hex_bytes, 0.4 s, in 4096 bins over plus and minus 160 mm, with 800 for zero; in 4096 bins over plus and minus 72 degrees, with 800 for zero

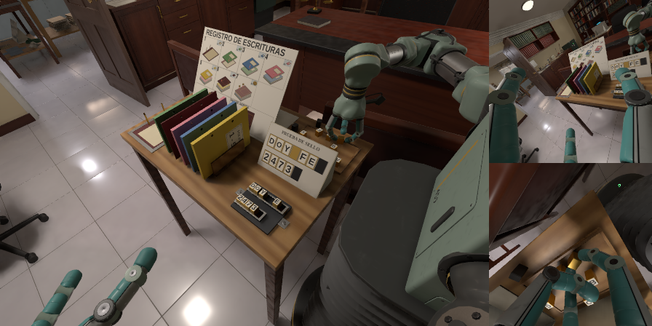R 271 527 586, 0 100 0, -36 0 -93, 32, tips 0 29 102, 19 11 147, -18 11 147. L -205 236 98, 6 7 100, 100 3 -7, 142, tips 0 82 147, 71 -41 147, -71 -41 147. Camera 1411, -6 73 68, 100 8 0

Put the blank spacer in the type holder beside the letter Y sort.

800800800800800800D048008008007CB7EC7FF8317D9801800800800800800800000800800800800800800800800800
